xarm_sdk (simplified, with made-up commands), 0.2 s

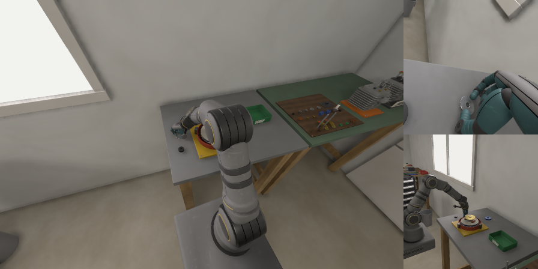R 533 72 -2, 0 0 -100, 79 61 0, 12, tips 14 22 90, 14 56 92, 5 37 54. Base. Camera 13 132 593, 62 -23 -75, -34 -94 0
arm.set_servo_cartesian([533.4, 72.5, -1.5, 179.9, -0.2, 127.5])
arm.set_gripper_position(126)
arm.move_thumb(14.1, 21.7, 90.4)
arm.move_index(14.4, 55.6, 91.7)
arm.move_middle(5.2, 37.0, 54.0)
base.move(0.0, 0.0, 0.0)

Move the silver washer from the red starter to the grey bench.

arm.set_servo_cartesian([533.2, 72.7, -1.4, 179.9, -0.2, 127.5])
arm.set_gripper_position(115)
arm.move_middle(5.2, 37.0, 53.8)
base.move(0.0, 0.1, 0.0)
